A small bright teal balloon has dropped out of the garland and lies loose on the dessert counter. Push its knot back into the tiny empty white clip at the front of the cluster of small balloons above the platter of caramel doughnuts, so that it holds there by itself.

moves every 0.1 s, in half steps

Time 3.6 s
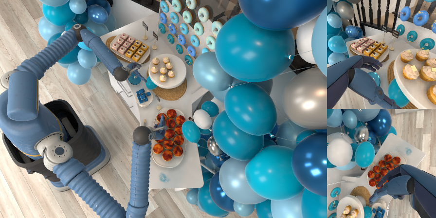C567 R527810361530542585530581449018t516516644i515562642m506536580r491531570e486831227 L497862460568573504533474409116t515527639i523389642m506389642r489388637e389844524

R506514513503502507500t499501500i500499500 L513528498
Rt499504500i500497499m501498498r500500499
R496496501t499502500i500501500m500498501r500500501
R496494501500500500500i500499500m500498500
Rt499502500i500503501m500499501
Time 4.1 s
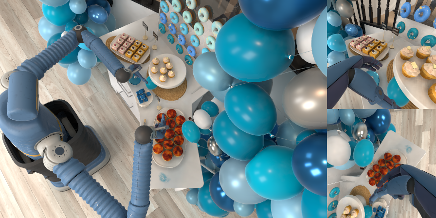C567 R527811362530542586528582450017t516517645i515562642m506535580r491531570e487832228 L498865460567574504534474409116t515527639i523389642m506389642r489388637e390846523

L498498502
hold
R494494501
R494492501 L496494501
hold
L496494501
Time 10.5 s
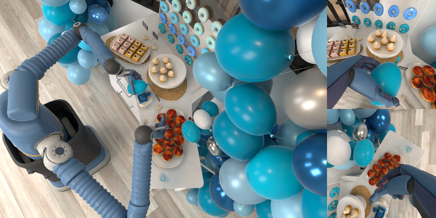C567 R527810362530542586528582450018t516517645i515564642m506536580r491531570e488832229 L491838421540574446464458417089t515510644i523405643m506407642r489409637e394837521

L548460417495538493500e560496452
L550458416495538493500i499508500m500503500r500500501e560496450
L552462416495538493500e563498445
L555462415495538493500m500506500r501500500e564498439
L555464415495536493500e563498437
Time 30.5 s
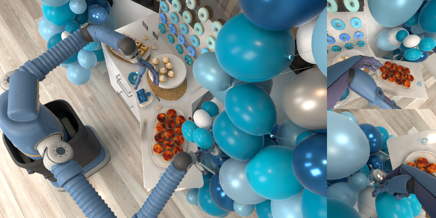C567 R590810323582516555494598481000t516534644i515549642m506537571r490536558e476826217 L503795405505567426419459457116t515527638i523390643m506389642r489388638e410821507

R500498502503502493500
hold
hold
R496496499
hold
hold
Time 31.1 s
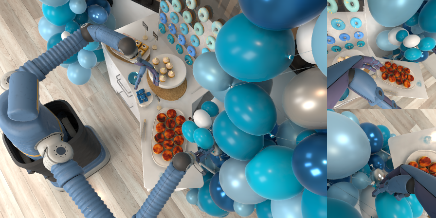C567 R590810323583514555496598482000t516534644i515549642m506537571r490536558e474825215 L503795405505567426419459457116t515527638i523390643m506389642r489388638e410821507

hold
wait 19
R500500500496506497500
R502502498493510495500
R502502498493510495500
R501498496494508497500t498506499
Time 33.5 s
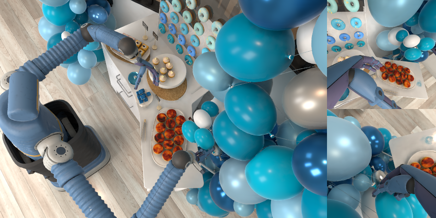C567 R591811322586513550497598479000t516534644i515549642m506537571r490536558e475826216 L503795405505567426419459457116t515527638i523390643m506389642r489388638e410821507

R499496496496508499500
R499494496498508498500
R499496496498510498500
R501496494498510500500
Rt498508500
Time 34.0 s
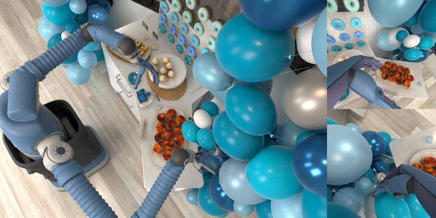C567 R592811321589513543497597477000t516533644i515549642m506538570r490536558e477827218 L503795405505567426419459457116t515527638i523390643m506389642r489388638e410821507

Rt499510500i502490496
Rt499512499i502488495
Rt499514499i502486494m500500497
Rt499515498i502485492
Rt499517498i502484492
hold
Rt500517498
Rm501500497
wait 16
R499496496
R499496494
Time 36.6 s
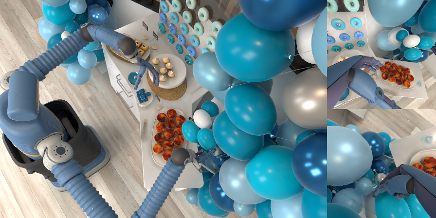C567 R592811320590514542496597477000t515534644i515548641m507538570r490536558e477827218 L503795405505567426419459457116t515527638i523390643m506389642r489388638e410821507

R500496492
R500496490
hold
hold
R502498490
R502498488
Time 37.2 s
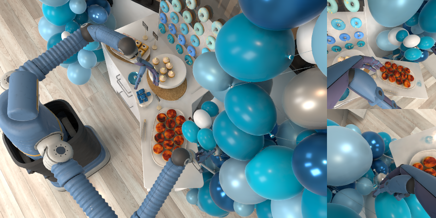C567 R592811320590514542496597477000t515533644i515548641m507538570r490536558e477827218 L503795405505567426419459457116t515527638i523390643m506389642r489388638e410821507

hold
R502496488
hold
hold
R503496486
R503496484
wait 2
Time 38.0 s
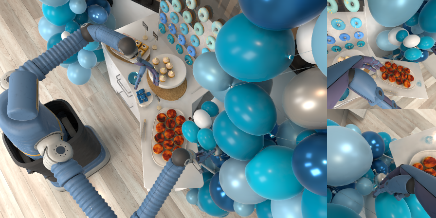C567 R592811320589514543496597477000t514533644i515548641m507538570r490536558e477827217 L503795405505567426419459457116t515527638i523390643m506389642r489388638e411821507

hold
R503496482
R506496481
hold
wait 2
R506498481
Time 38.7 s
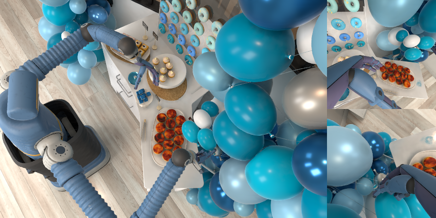C567 R592811320589514543496597477000t514533644i515548641m507538570r490536558e476827217 L503795405505567426419459457116t515527638i523390643m506389642r489388638e411821507

R506498479
hold
hold
hold
R506496477
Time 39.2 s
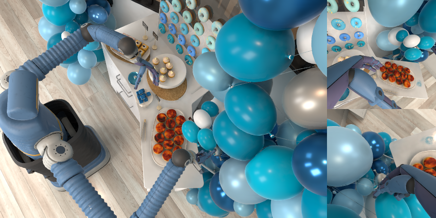C567 R592811319589514543496597477000t512532644i514549642m506538570r490536558e476826217 L503795405505567426419459457116t515527638i523390643m506389642r489388638e411821507

R506496477
hold
R503496482
hold
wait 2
R503496486
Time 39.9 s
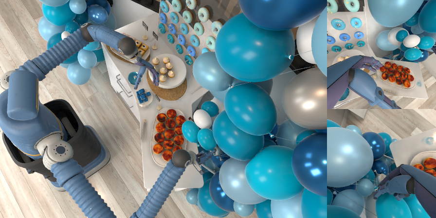C567 R593811319589514543496597477000t510531644i514549642m506538570r490536558e476826217 L503795405505567426419459457116t515527638i523390643m506389642r489388638e411821507

R500496490
R500496492
R499496496
R496496497
R496496499
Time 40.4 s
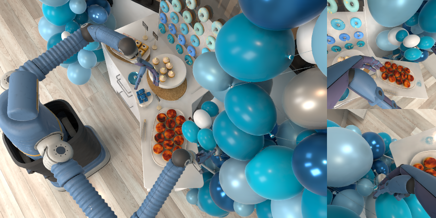C567 R592811319590514542496597477000t512531644i514549642m506538570r490536558e476827217 L503795405505567426419459457116t515527638i523390643m506389642r489388638e411821507

hold
hold
hold
R496496497 L498496500
hold
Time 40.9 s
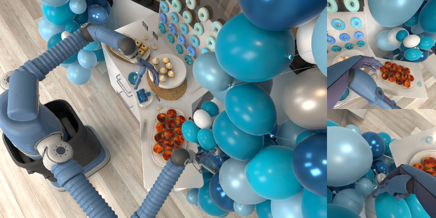C567 R592811320590514542496597477000t515533644i515548642m507538569r490536558e477827218 L503795405505567426419459457116t515527638i523390643m506389642r489388638e411821507

R496496499
R496496501 L496496501
hold
hold
hold
R496496501
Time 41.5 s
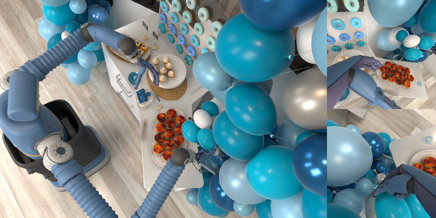C567 R592811320590514542496597477000t515533644i515548641m507538569r490536558e477828218 L503795405505567426419459457116t515527638i523390643m506389642r489388638e410821507

R495496503
hold
hold
hold
hold
hold
hold
hold
hold
hold
Rt498517498i503485493m500500497
hold
R495498503
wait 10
Rt498512499i502489495
Rt499503500i500497499m500500499
Rt500499500i500501500m500500499
Rm500500499
Rt499500500i500501500m500500499
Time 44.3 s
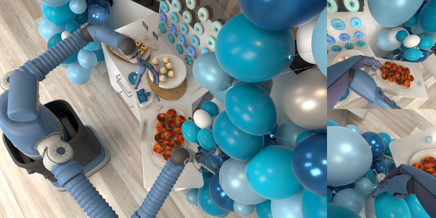C567 R592811321590514542496597477000t517531644i516549642m506538569r490536558e478828218 L503795405505567426419459457116t515527638i523390643m506389642r489388638e410821507

Rt499500500
Rt499497500i500503499
Rt498492501i500509500m500500502r500498504
Rt498488501i500512500m500501504r500498506
Rt497488500i499509500m500497506r501498506
Rt498493499i500504500m500499505r501499507
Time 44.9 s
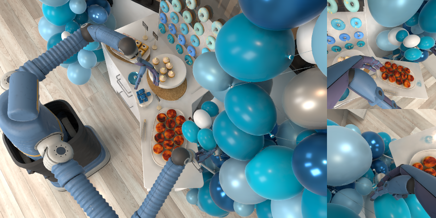C567 R592811321590514542496597477013t516521645i515561642m506537573r491534563e478828218 L503795405505567426419459457116t515527638i523390643m506389642r489388638e410821507

Rt499500499r501498506
Rt499503500r500498505
Rm501500503r500499503
Rt499501500
Rr500500501
Rm500500503
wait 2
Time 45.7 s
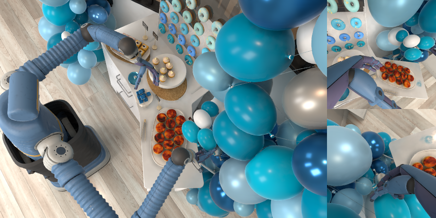C567 R592811321590514542496597477013t516521645i516562642m506537575r491532571e478828218 L503795405505567426419459457116t515527638i523390643m506389642r489388638e410821507

R485494495
R470492488
R459488480
R452486477
R437486468
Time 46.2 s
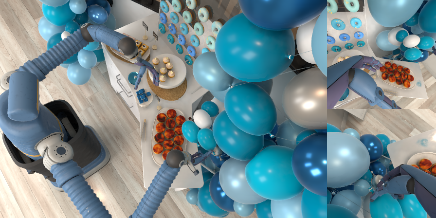C567 R585810317590514542496597477013t516521645i516562642m506537576r491532571e471822213 L503795405505567426419459457116t515527638i523390643m506389642r489388638e410821507

R425484457
R419482454
R423484457e415452455
R439488466e429462466
R456490473e447472478
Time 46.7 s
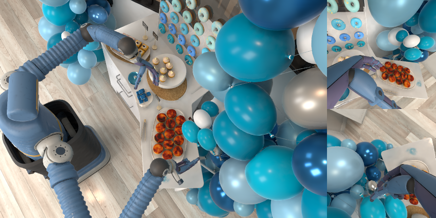C567 R566807306590513542497597477013t516521645i516562642m506537576r491532571e448808200 L503795405505567426419459457116t515527638i523390643m506389642r489388638e410821507

R476494487e474488489
R491494496 L498498502
hold
hold
hold
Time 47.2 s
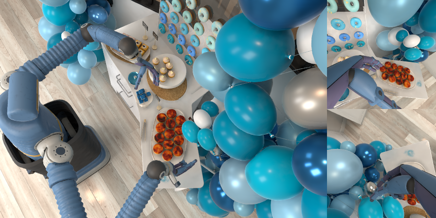C567 R564807304590514542496597477013t516521645i516562642m506537576r491532571e445807199 L503795405505567426419459457116t515527638i523390643m506389642r489388638e410821507

hold
R496496501 L496496499
R495494503
hold
R498496502
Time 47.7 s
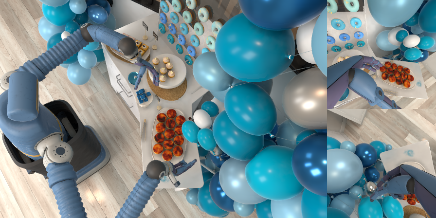C567 R563806305590514542496597477013t516521645i516562642m506537576r491532571e445807199 L503795405505567426419459457116t515527638i523390643m506389642r489388638e410821507

L496496501
hold
hold
hold
hold
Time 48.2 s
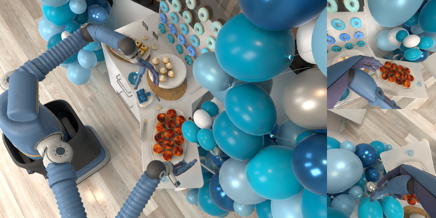C567 R563807305590514542496597477013t516521645i516562642m506537576r491532571e445807199 L503795405505567426419459457116t515527638i523390643m506389642r489388638e410821507

hold
hold
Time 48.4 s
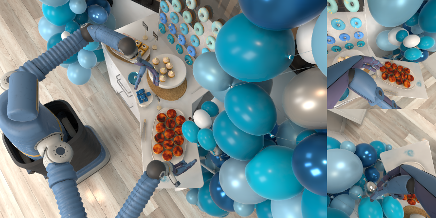C567 R563807305590514542496597477013t516521645i516562642m506537576r491532571e445807199 L503795405505567426419459457116t515527638i523390643m506389642r489388638e410821507

hold
hold
hold
hold
hold
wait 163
done
